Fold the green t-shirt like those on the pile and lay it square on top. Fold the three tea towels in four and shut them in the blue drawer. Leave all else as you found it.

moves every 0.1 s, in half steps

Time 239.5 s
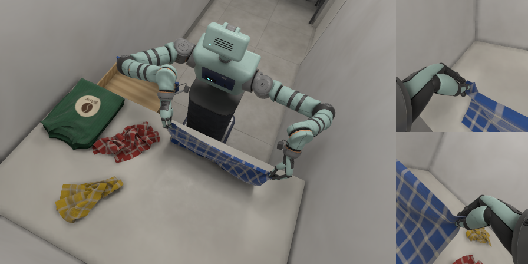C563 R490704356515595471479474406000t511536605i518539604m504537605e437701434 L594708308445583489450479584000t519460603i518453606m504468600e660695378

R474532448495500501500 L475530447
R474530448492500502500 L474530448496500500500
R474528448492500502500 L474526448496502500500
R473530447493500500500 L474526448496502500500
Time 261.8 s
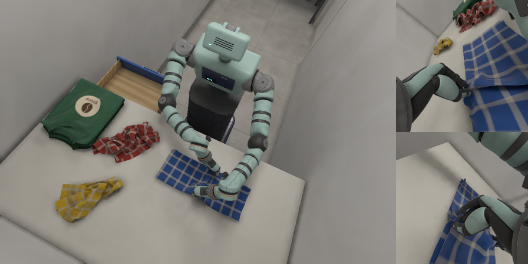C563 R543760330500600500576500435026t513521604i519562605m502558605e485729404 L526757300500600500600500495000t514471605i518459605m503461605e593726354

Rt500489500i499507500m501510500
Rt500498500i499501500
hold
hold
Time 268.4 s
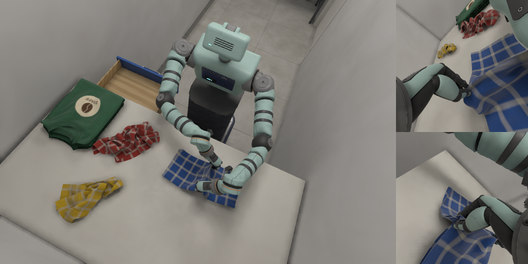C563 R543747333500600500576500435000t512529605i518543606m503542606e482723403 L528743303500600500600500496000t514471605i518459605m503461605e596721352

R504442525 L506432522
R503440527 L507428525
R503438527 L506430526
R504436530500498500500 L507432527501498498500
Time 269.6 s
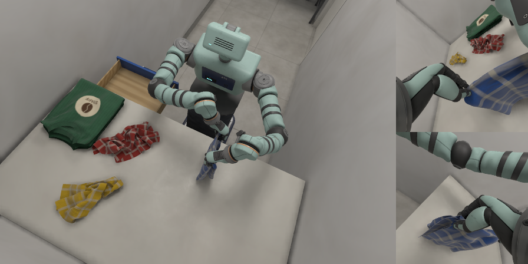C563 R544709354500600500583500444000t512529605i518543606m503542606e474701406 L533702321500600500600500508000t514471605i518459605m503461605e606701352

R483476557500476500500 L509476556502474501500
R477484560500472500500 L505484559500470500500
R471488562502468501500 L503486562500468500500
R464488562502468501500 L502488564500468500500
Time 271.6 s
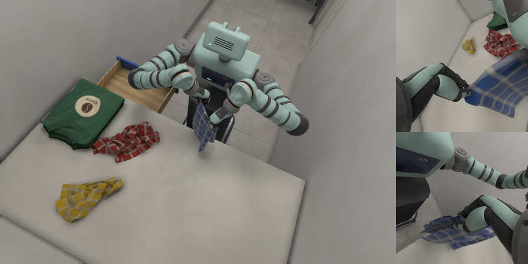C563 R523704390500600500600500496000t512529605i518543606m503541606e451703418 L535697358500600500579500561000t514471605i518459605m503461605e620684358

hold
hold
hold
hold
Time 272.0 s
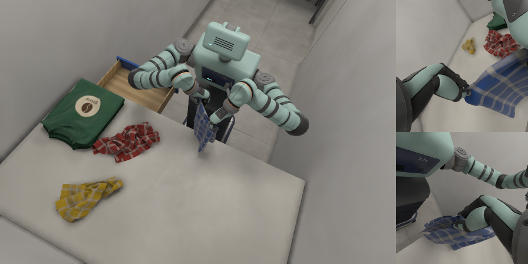C563 R523704390500600500600500496000t512529605i518543606m503541606e451703418 L535697358500600500579500561000t514471605i518459605m503461605e620684358

hold
hold
hold
hold
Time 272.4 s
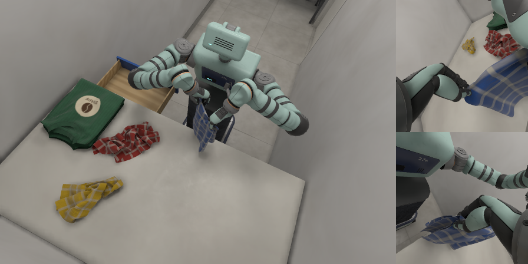C563 R523704390500600500600500496000t512529605i518543606m503541606e451703418 L535697358500600500579500561000t514471605i518459605m503461605e620684358

hold
hold
hold
hold
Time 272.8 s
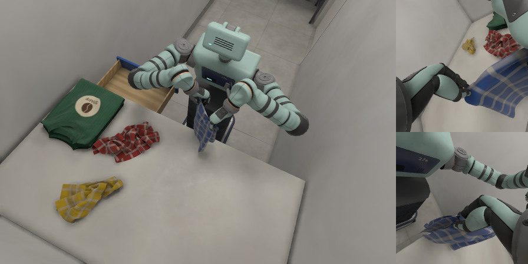C563 R523704390500600500600500496000t512529605i518543606m503541606e451703418 L535697358500600500579500561000t514471605i518459605m503461605e620684358

hold
B500500499
B499499492
B497498481
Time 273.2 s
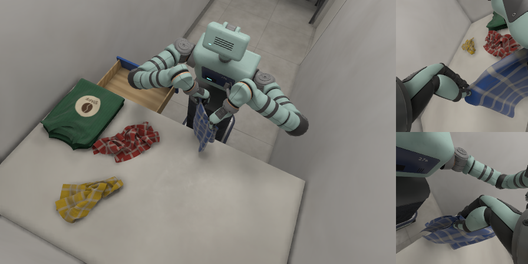C563 R523704390500600500600500495000t512529605i518543606m503541606e451703419 L534697358500600500579500561000t514471605i518459605m503461605e618684358

B496496470
B494495459
B493494450
B491493441
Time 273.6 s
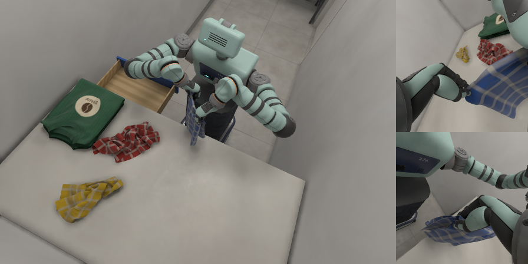C563 R512704399500600500599500483000t512529605i518543606m503541606e444703437 L519697366500600500586500551000t514471605i518459605m503461605e603684355

B490492434
B490492429
L500496504 B489491426
B488491424
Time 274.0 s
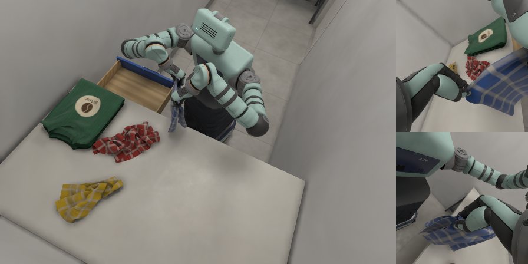C563 R495704417500600500593500463000t512529605i518542606m503541606e436703469 L495697383500600500595500531000t514471605i518459605m503461605e575684355

B489491424
B490491426
B490492430
B490493436
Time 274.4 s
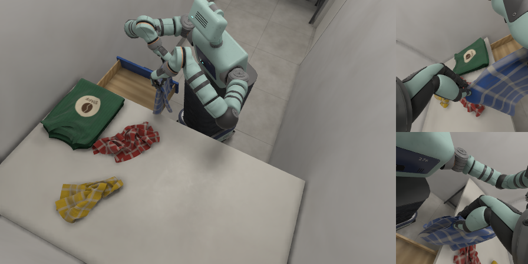C563 R481704441500600500582500443000t512529605i518542606m503541606e436703504 L474697408500600500600500509000t515471605i518459605m503461605e545684362

B491493443
B493494451
B495495461
B496496472
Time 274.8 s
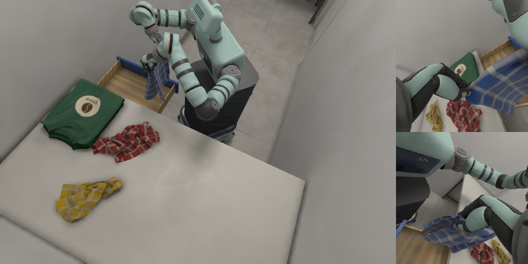C563 R476703459500600500572500431000t512529605i518542606m503541606e441703527 L464697427500600500600500494000t515470605i518459605m503462605e527684371

B497498484
hold
hold
hold
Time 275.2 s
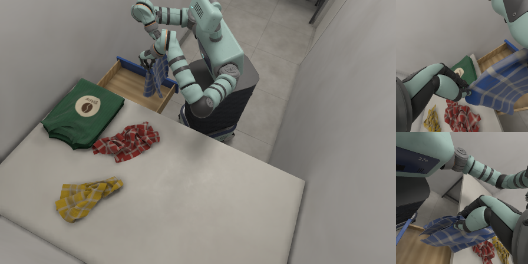C563 R475704462500600500570500429000t512529605i518542606m503541606e442703532 L462697430500600500600500491000t515470605i518459605m503462605e523684372

hold
hold
hold
Ri497474484
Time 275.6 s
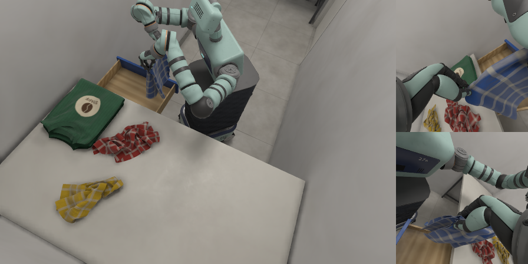C563 R475704461500600500570500429000t512529605i518542606m503541606e442703532 L462697430500600500600500491000t515470605i518459605m503462605e524684372

hold
hold
hold
hold
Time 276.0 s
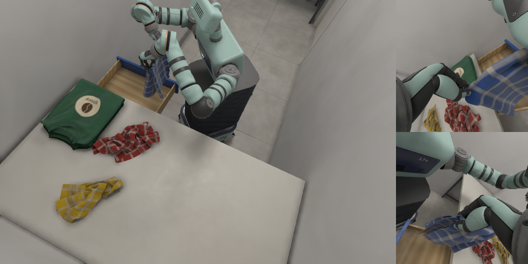C563 R475704461500600500570500429000t512529605i518542606m503542606e442703532 L462697430500600500600500491000t515470605i518459605m503462605e524684372

hold
hold
hold
hold
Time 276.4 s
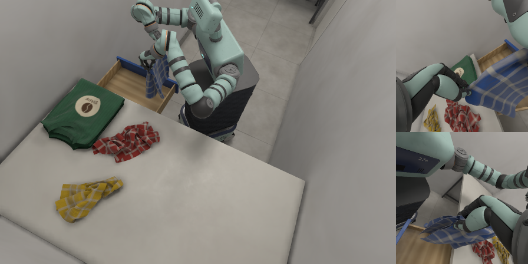C563 R475704461500600500570500429000t512529605i518542606m503542606e442703532 L462697430500600500600500491000t515470605i518459605m503462605e524684372

hold
hold
hold
hold
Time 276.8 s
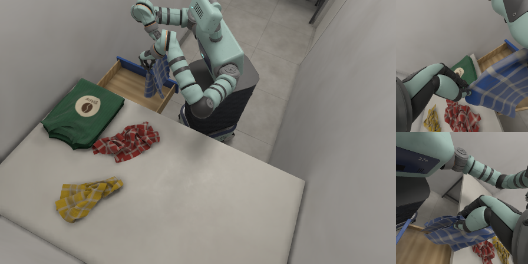C563 R475704461500600500570500429000t512529605i518542606m503542606e442703532 L462697430500600500600500491000t515470605i518459605m503462605e524684372

hold
hold
hold
hold
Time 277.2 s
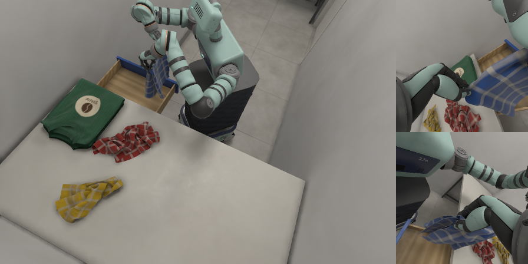C563 R475704461500600500570500429000t512529605i518542606m503542606e442703532 L462697430500600500600500491000t515470605i518459605m503462605e524684372

hold
hold
hold
hold
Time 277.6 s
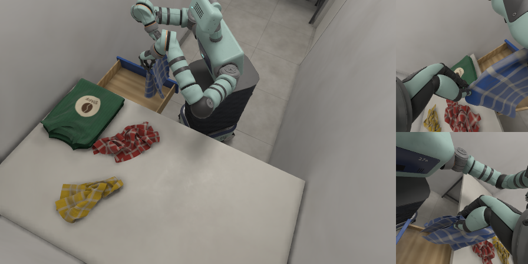C563 R475704461500600500570500429000t512529605i518542606m503542606e442703532 L462697430500600500600500491000t515470605i518459605m503462605e524684372

hold
hold
hold
hold
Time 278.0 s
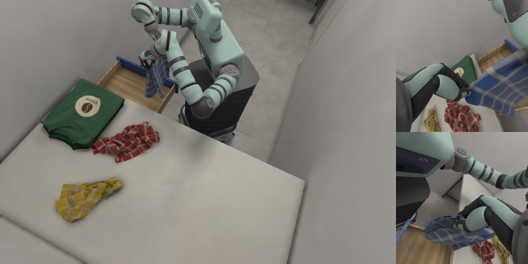C563 R475704461500600500570500429000t512529605i518542606m503542606e442703532 L462697430500600500600500491000t515470605i518459605m503462605e524684372

hold
hold
hold
hold
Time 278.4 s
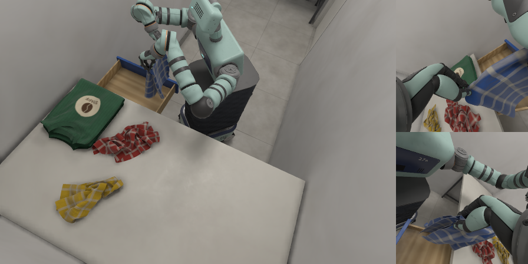C563 R475704461500600500570500429000t512529605i518542606m503542606e442703532 L462697430500600500600500491000t515470605i518459605m503462605e524684372

hold
hold
hold
hold
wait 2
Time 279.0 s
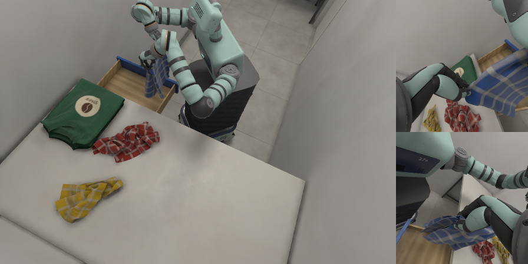C563 R475704461500600500570500429000t512529605i518542606m503542606e442703532 L462697430500600500600500491000t515470605i518459605m503462605e524684372

R495510504 L494508506495500501500
R488522509500502500500 L487522511490500501500
R483534513500504500500 L480534514486502501500
R480542514500504500500 L478542518483502502500
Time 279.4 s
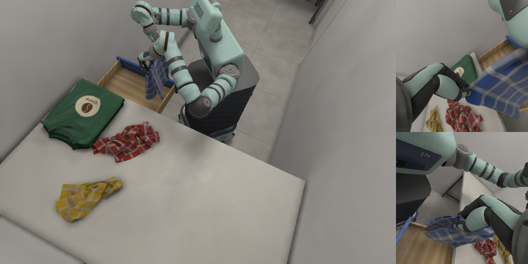C563 R473709463500600500569500428000t511529605i518542606m503542606e442707534 L459702431500600493600500490000t515470605i518459605m503462605e520686374

R481546512500504500500 L479546516482502503500
R484548512500504500500 L483548513482502503500
R488548509500504500500 L487548511483502502500
R489548507 L488550509485502503500
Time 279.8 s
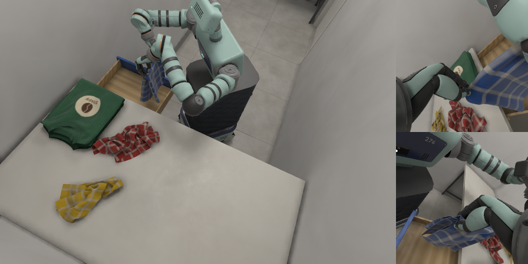C563 R469720465501600500567500426000t511529605i518542606m503542606e441716539 L455713434498598480599500489000t515470605i518459605m503462605e514689377

R493550505e504550509 L492552507
R495552504e508552507 L493552505497500501500
R496552502e508550509 L495552501
R495552504e510546510 L496552502
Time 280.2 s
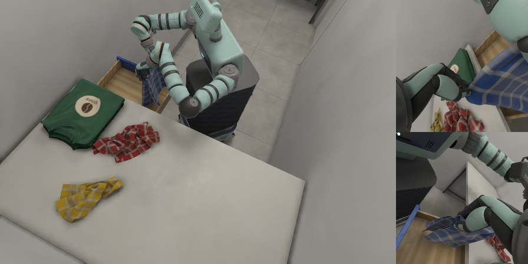C563 R467732466500600500567500426000t511529605i518542606m503542606e443727542 L452725435497597476599500489000t515470605i518459605m503462605e511695377

R494552506502502501500e509546512 L493552505
R489550507 L487548506
R482546511 L481546510
R476542514 L476544514e478546515
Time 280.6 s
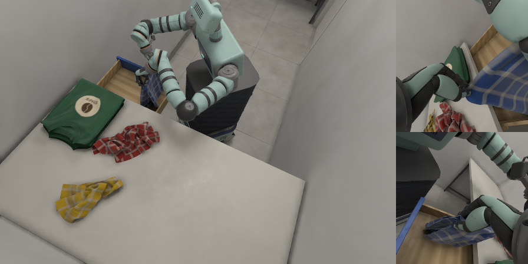C563 R464744467500600501566500425000t511529605i518542606m503542606e445736545 L449737436497597476599500489000t515470605i518459605m503462605e508703378

R470538515 L470540515
R468534516 L468536516
R467532518 L465534517
R467532518 L464534518
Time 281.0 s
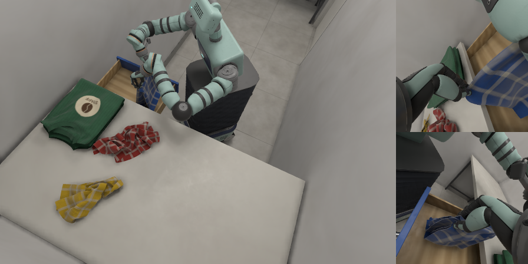C563 R456752471500600500566500425000t511529605i518542606m503542606e447742550 L441746439497597476599500489000t515470605i518459605m503462605e503711383

R465532517 L464532518
R464530518 L462532517
R465530517 L465534517
R468532516e513524505 L466534515
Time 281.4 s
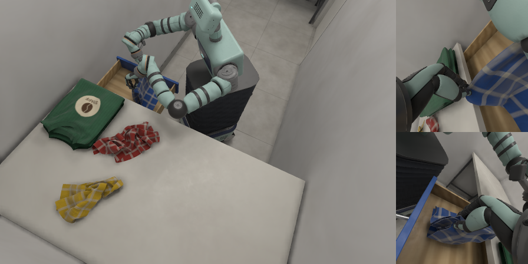C563 R448760474501600500566500425000t511529605i518542606m503542606e449745553 L433755444498597476599500489000t515470605i518459605m503462605e498718389

R470534515499502502500 L466536515
R470534515499504502500 L468536516
R468534516500504500500 L468536516
R468534516500504500500 L468536516
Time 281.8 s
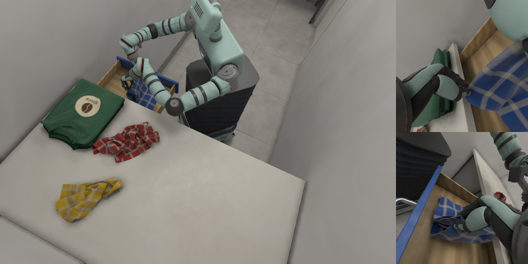C563 R441768478501600500565499424000t511529605i518542606m503542606e452750555 L425763447498597476599500489000t515470605i518459605m503462605e495723396

R470534515501504503500 L468536516
R471532514501504503500 L468536516
R469530514500506500500 L467536518
R469528514 L465534517
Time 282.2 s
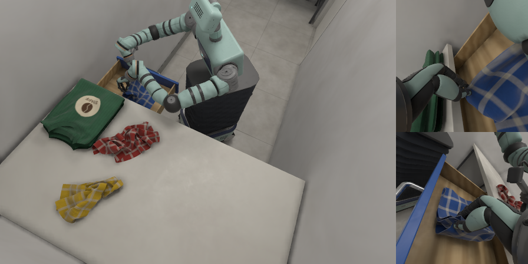C563 R433776481501600500562499422000t511529605i518542606m503542606e454753556 L417772451498597476599500489000t515470605i518459605m503462605e492728404

R469528514501504503500 L465532517
R470526515501504503500 L465532517
R470524515500504500500 L463530516
R469522514 L462530517
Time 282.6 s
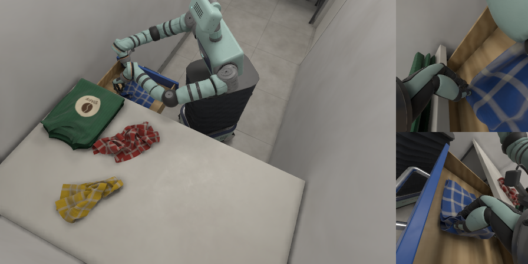C563 R426783485501600500560499420000t511529605i518542605m503542607e455755556 L408780455498597476599500489000t515470605i518459605m503462605e489731414

R469520514501504503500 L461530519
R471518514 L462528517
R480514511 L472520512
R487506506500502500500 L484510507
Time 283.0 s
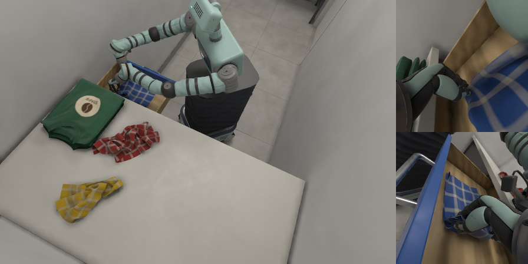C563 R419788488500600500559500419000t511529605i518542605m503542607e455755554 L400787459498597476599499489000t515470605i518459605m503462605e487732428

R495500501 L495500501
L501496498
hold
hold
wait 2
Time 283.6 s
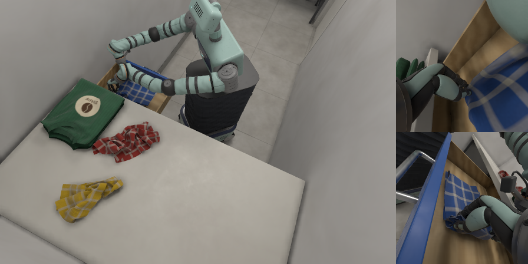C563 R418789488500600500558500419000t511529605i518542605m503542607e455755554 L398788459497597476599500489000t515470605i518459605m503462605e487732431

R504496498 L506496497
L507496495
hold
hold
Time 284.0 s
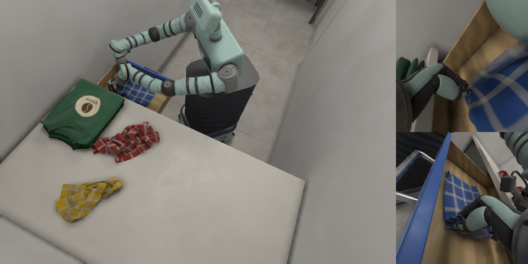C563 R418789488500600500558500419000t511529605i518542605m503542607e455755554 L399788459497597476599500489000t515470605i518459605m503462605e487732430

R499500502 L503500499
R495504504 L500506500
R493506505 L499510502
R491508504 L498512503
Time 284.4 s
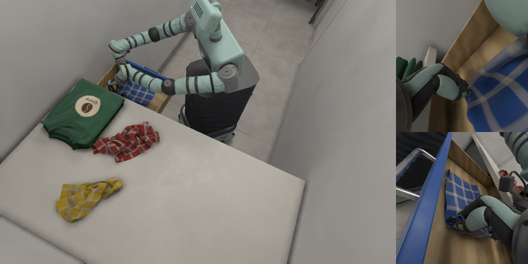C563 R417790488500600500558500419000t511529605i518542605m503542607e455755553 L398790459497597476599500489000t515470605i518459605m503462605e487733432

R493508505 L497510501
R495504504 L500506500
Li496526484m502513492
hold
